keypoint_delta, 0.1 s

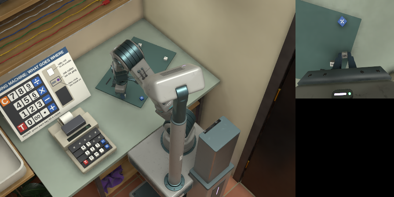R -176 1645 1157, 0 100 0, -16 0 -99, 17. Base. Camera 1674, -2 82 57, 100 3 0

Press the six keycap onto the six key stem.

R489475477501500491498500510 B500500500
